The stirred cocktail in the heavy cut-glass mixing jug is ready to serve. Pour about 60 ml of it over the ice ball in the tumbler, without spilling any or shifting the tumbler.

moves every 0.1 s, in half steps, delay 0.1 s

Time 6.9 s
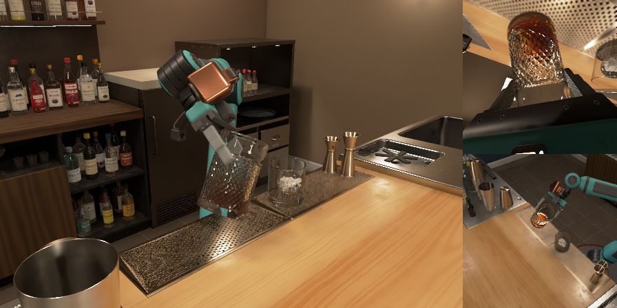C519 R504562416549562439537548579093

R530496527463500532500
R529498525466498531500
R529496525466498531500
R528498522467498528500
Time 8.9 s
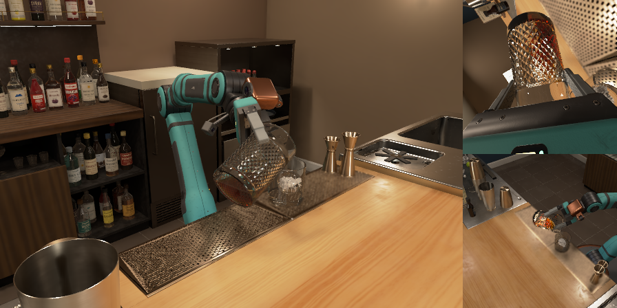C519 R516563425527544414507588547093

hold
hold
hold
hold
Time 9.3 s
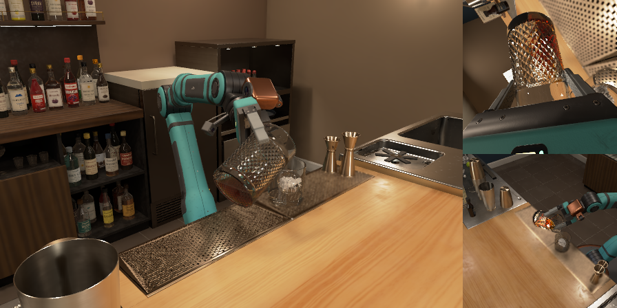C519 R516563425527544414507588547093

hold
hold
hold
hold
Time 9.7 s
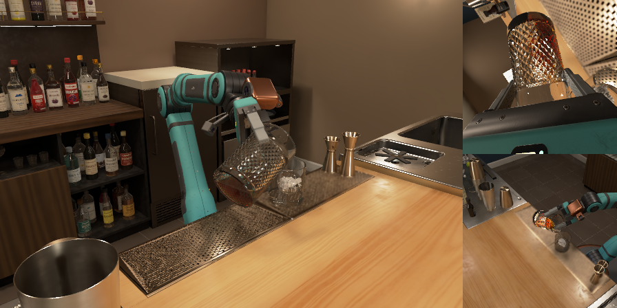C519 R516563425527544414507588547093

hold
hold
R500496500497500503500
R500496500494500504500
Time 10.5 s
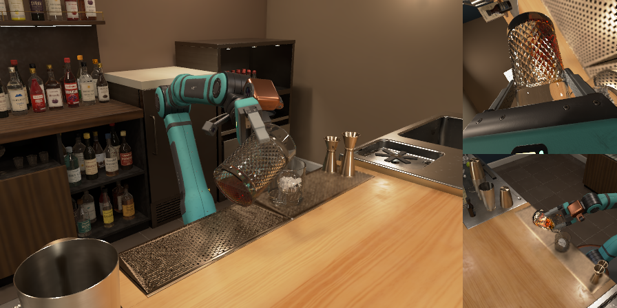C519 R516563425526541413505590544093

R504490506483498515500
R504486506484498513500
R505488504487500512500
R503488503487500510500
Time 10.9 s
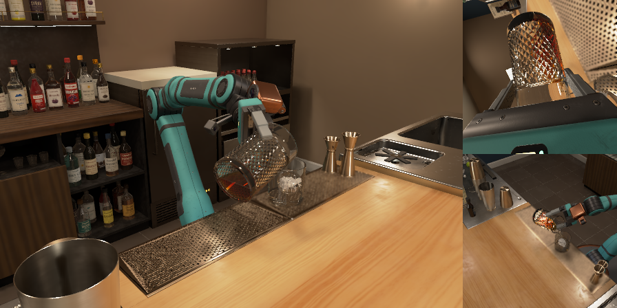C519 R516562426523536410499593537093

hold
hold
R502494501497500503500
R500494500497500503500
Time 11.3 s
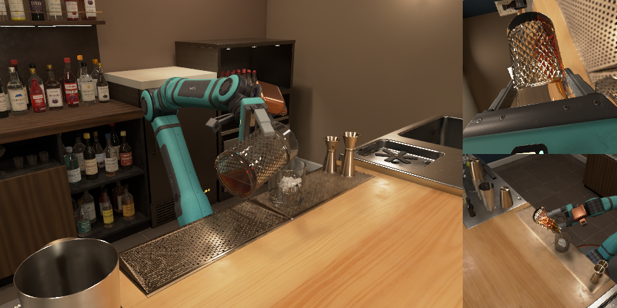C519 R517561426522533408495594533093

R500494500496500505500
hold
hold
R500496500495500502500
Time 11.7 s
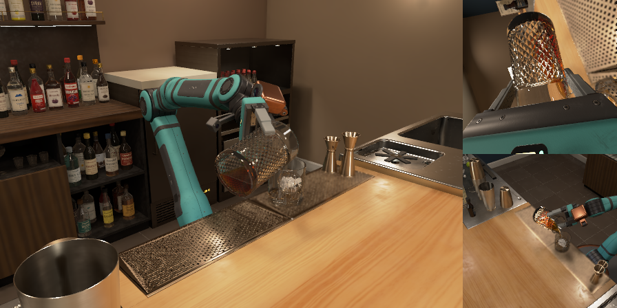C519 R517561426521532408494595532093

hold
R500496500495500502500
hold
R502494501497500503500
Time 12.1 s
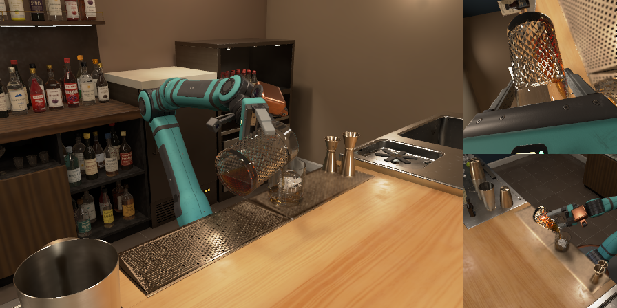C519 R517561426521531407493595531093

R500494500497500503500
R500494500
R500494500497500503500
hold
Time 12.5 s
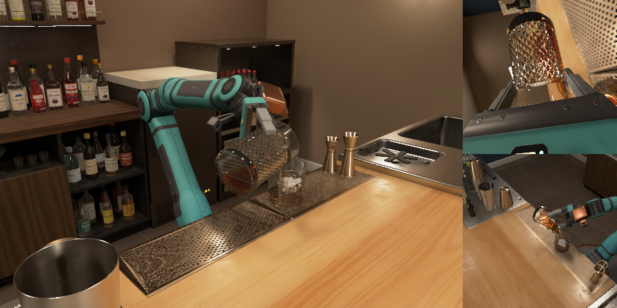C519 R517560426521531407492595530093

R499496502495500502500
R499496502495500502500
R499496502494500504500
R500494500
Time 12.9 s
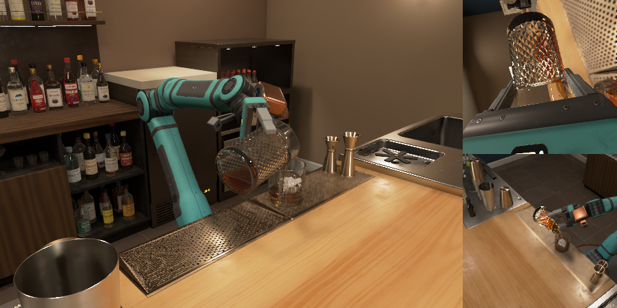C519 R517560427521530407492595529093

hold
R500494500497500503500
hold
R502494501497500503500
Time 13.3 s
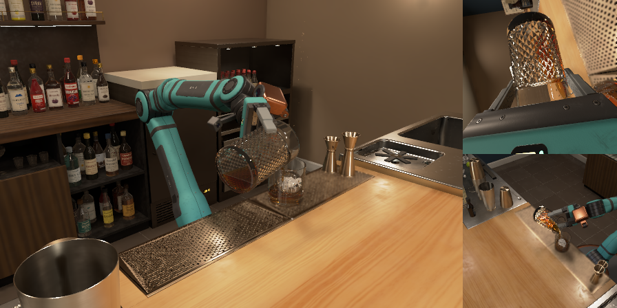C519 R517560427520529407491596528093

R502496501497500503500
hold
R500496500494500504500
hold
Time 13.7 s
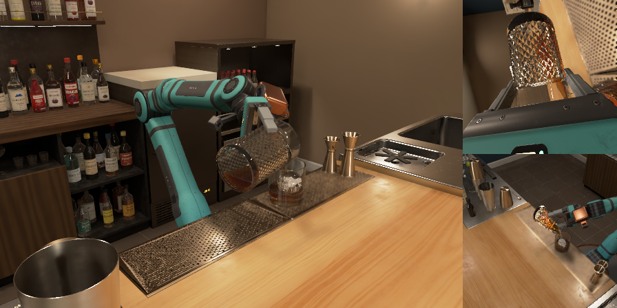C519 R518560427520529406490596527093

R500494500
R500494500497500503500
R500494500497500503500
hold
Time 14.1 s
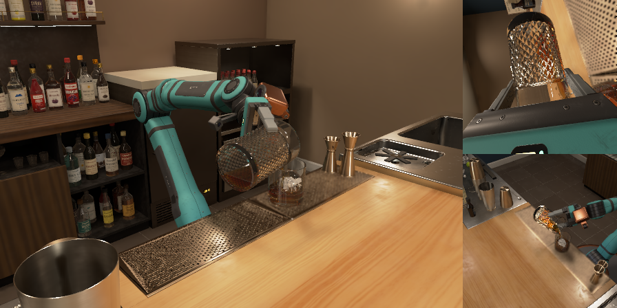C519 R518560427520528406489596526093

R498498499500500500500
R497502497504500495500
R493506495511500489500
R492510493518500483500
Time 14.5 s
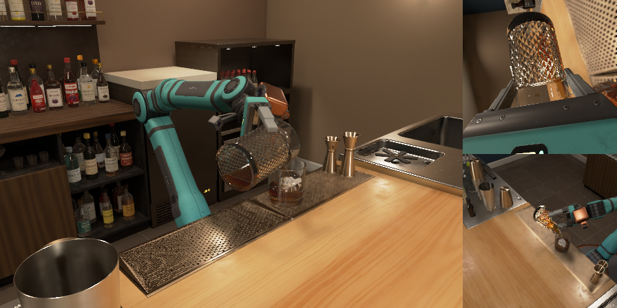C519 R517560427520528406489596527093

R492512493518500482500
R494510493515500485500
R496506494509500489500
R495500496504500495500
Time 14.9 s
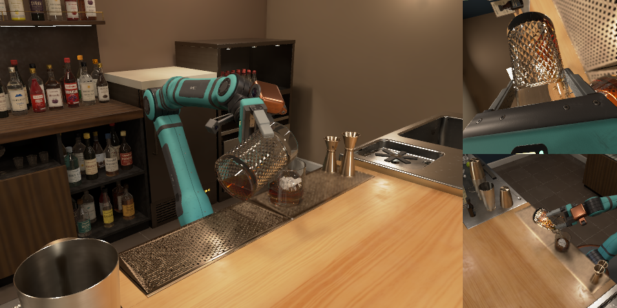C519 R517562426523536410498593536093

hold
hold
hold
hold
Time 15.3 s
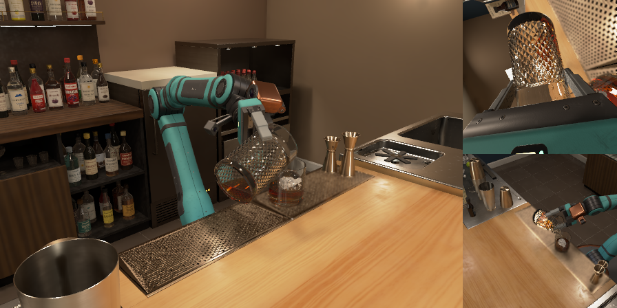C519 R516562425524538411500592539093

hold
hold
hold
R499496497
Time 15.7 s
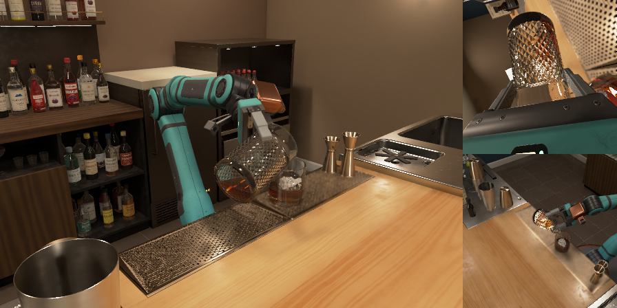C519 R516562425524538411500592539093

hold
hold
hold
hold
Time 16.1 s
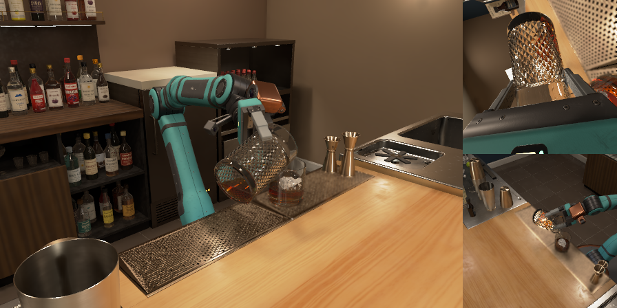C519 R516562425524538411500592539093

hold
hold
hold
hold
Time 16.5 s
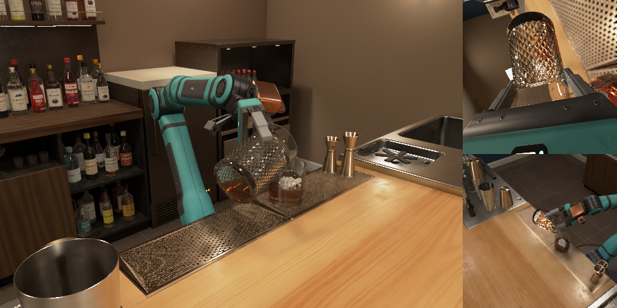C519 R516562425524538411500592539093

hold
hold
hold
hold
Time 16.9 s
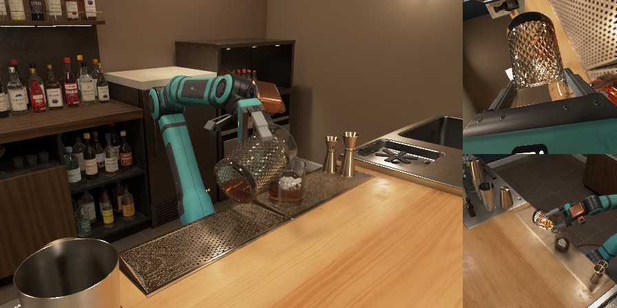C519 R516562425524538411500592539093

R498498499501500498500
R499498497504500495500
R495500496511500489500
R494500493517500485500
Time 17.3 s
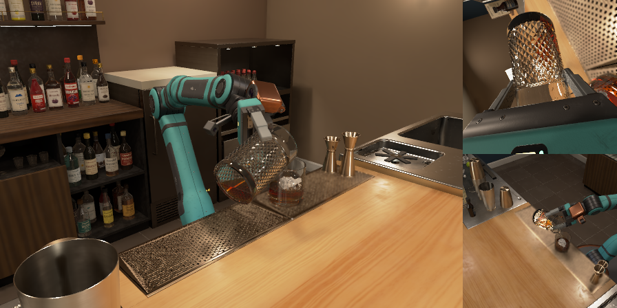C519 R516563425524539411501592540093

R489500491522502479500
R484502487527502476500
R479500483528502473500
R476498479531500472500
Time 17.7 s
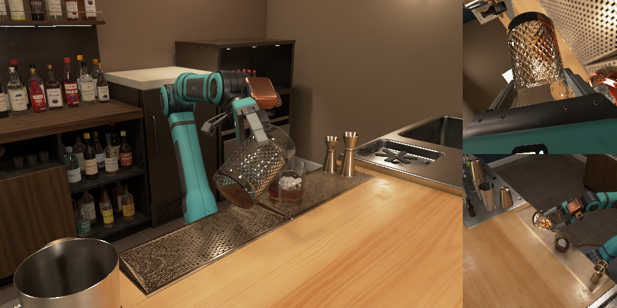C519 R515563424529546416511586551093

R472494478532500470500
R469492476532500470500
R467490476530500469500
R465490475530500469500
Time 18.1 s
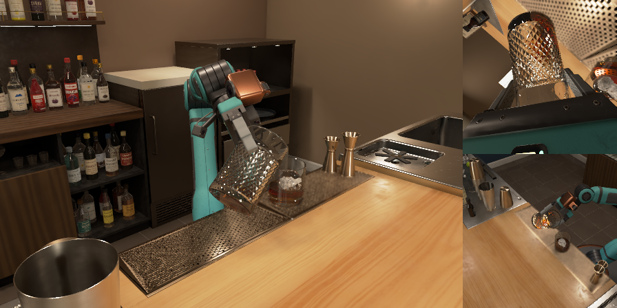C519 R511564421537556426524572566093

R464492477532500470500
R462492476532502470500
R460494475532502470500
R459494474532500470500
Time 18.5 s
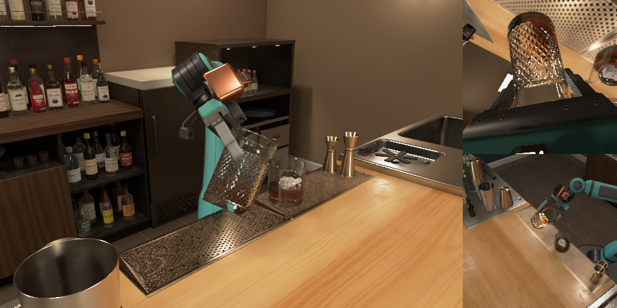C519 R506563417547561436534554577093

R457496474532500470500
R455498473532500470500
R453500472534500471500
R451504471534500469500
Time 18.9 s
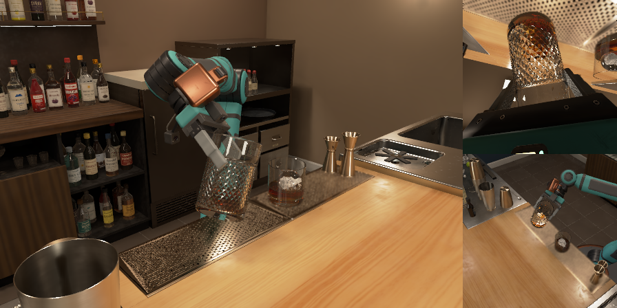C519 R500562413557563447542533585093

R448512468534500469500
R445522466531500472500
R449538471524500479500
R458548476514500486500
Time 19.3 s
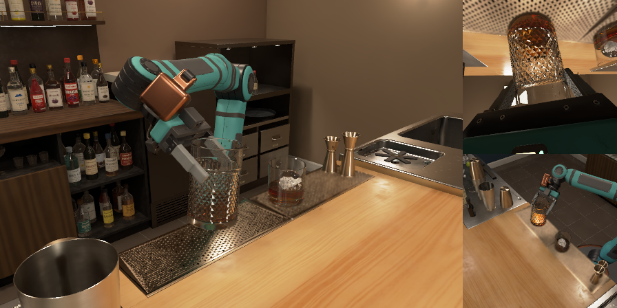C519 R493564408568561459545510589093

R473546487
R485536494
hold
R497506501
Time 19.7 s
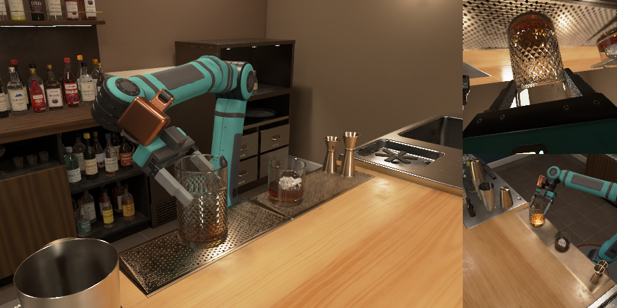C519 R488571405571559463545502589093

hold
R499500502500500500500
hold
hold
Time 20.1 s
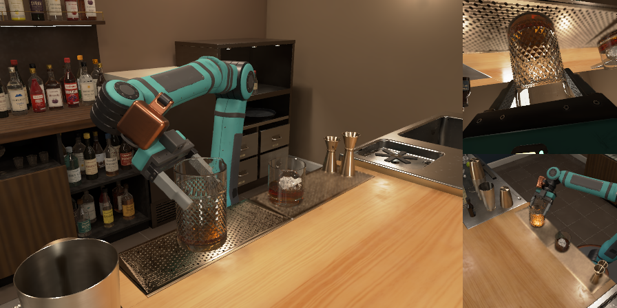C519 R487572405571560463546501589093

R499496502497500501500
hold
hold
hold
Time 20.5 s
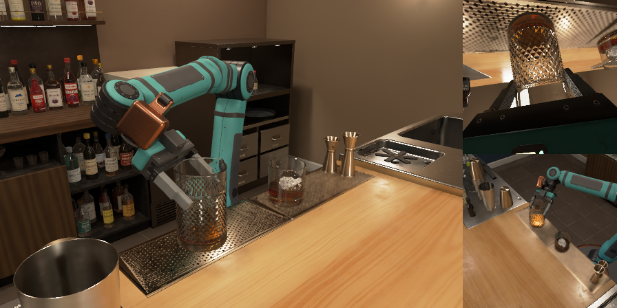C519 R488572405571560463545501589093

R497496503497500501500
hold
hold
hold
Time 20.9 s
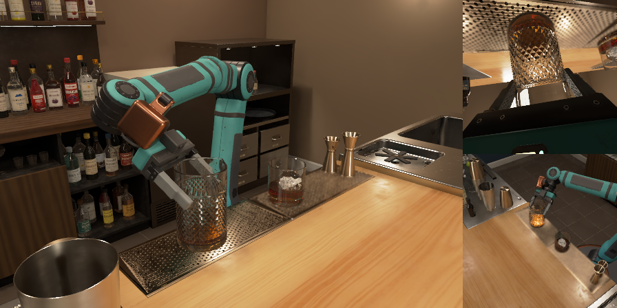C519 R487572405571560463545502589093

R499496502
R499498502503500499517
R499500502
R499502502503500497500
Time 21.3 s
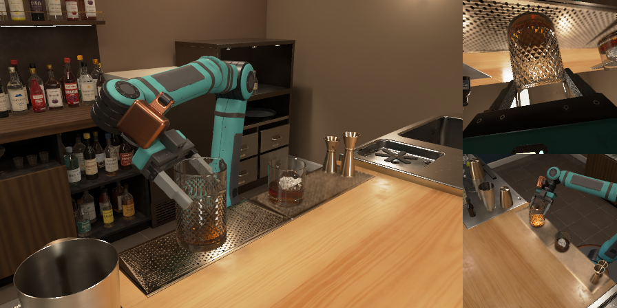C519 R487572405571560463545502589098

hold
hold
R499500502
hold
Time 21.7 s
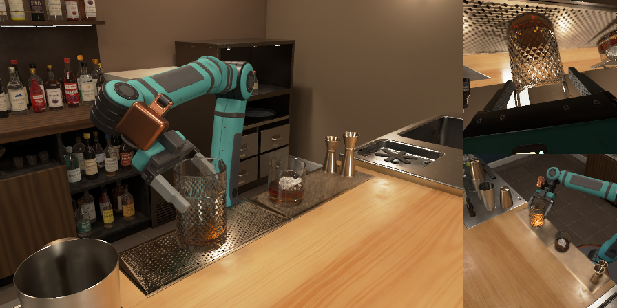C519 R487573405571560463546500589110

hold
R497498501
R491492505
R485486509
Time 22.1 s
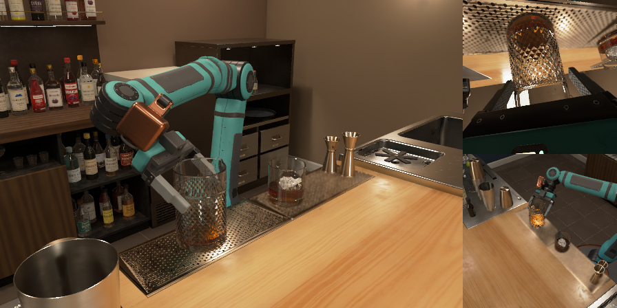C519 R488573405572560464545500589110

R469470518
R454456527
R434438534
R422426542
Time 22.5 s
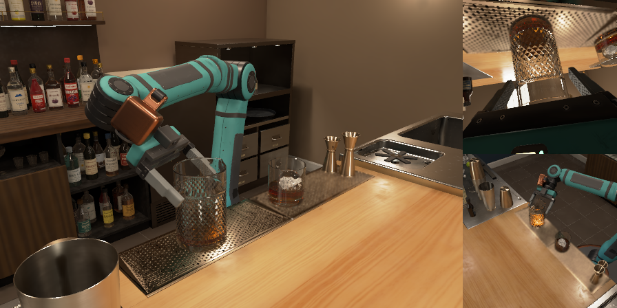C519 R484569407572560463545500589110

R420424543
R425430541
R441444532
R458460524
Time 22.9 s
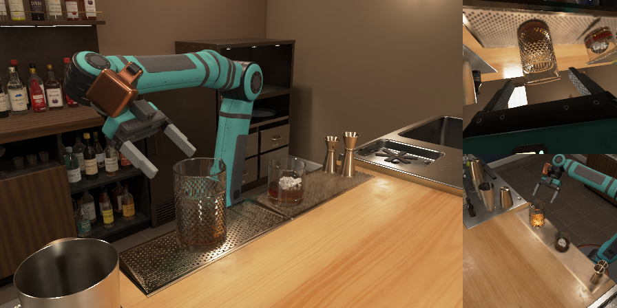C519 R472559412571560463546500589110

R477476514
hold
R496494505
hold
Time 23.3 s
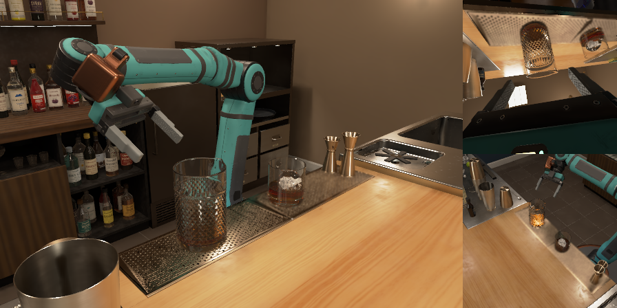C519 R467554415571560463546500589110

hold
hold
hold
R498498506
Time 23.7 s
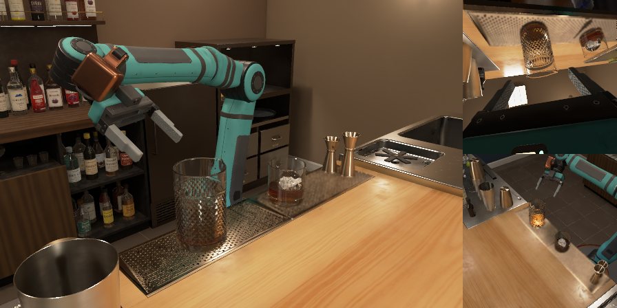C519 R467554415572560464545500589110

hold
hold
hold
hold
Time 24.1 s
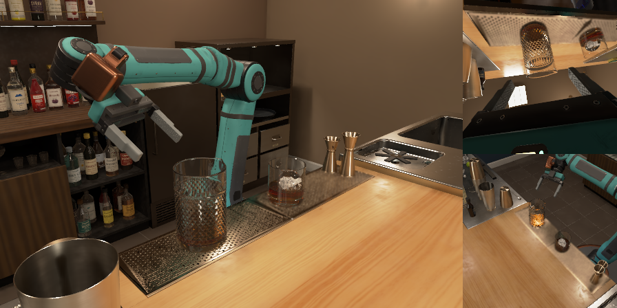C519 R467554416572560464545500589110

hold
hold
hold
hold
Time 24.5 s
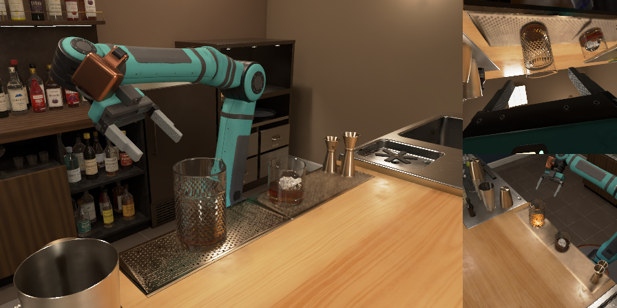C519 R467554416572560464545500589110

hold
hold
hold
hold
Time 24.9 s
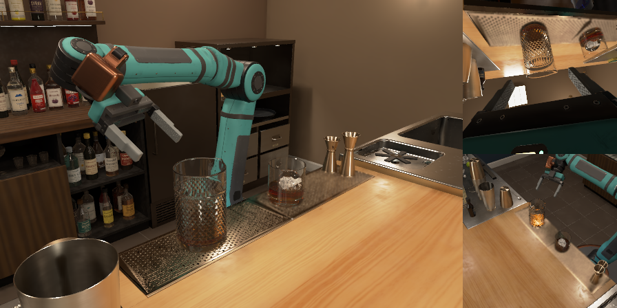C519 R467554416572560464545500589110

hold
hold
hold
hold
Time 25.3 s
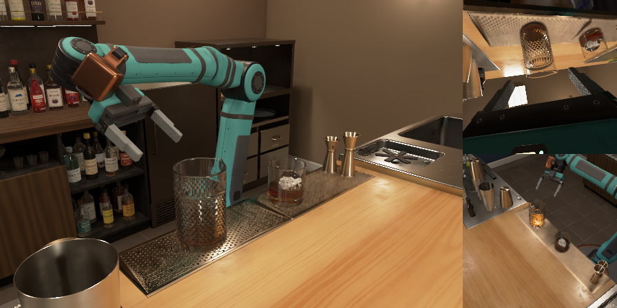C519 R467554416572560464545500589110

hold
hold
hold
hold
